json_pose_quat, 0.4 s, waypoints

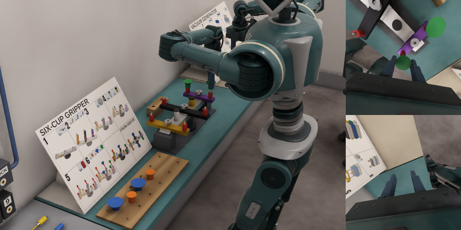R 325 -419 172, 0 -1 -100, -98 17 0, 39. L 332 -136 152, 0 1 -100, 49 -87 -1, 38. Base. Camera -351 1486 1027, 40 -76 -50, -88 -47 0
{"right": {"position": [0.325, -0.419, 0.172], "rotation": [0.004, 0.643, -0.766, 0.001], "gripper": 0.039}, "left": {"position": [0.332, -0.136, 0.152], "rotation": [0.004, -0.967, -0.253, 0.001], "gripper": 0.038}, "base": [0.000, 0.000, 0.000]}

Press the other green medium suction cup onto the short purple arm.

{"left": {"position": [0.332, -0.134, 0.149], "rotation": [0.002, -0.967, -0.253, 0.000], "gripper": 0.030}}
